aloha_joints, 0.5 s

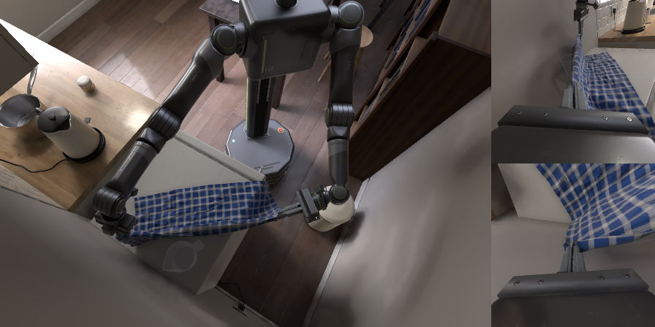R joints 55 55 28 28 -79 0, 604 -721 208, 21 -27 -94, 57 81 -11, 2. L joints 65 -8 21 82 -67 68, 679 -168 203, 3 -97 -25, -94 6 -33, 2. Torso joints 800. Camera 836 -354 1103, -38 11 -92, 25 97 1
[1.137, -0.143, 0.373, 1.423, -1.176, 1.194, 0.02, 0.958, 0.964, 0.490, 0.485, -1.378, -0.005, 0.02, 0.800]

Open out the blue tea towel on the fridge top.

[1.137, -0.142, 0.373, 1.423, -1.176, 1.194, 0.00, 0.958, 0.964, 0.490, 0.483, -1.378, -0.004, 0.00, 0.800]
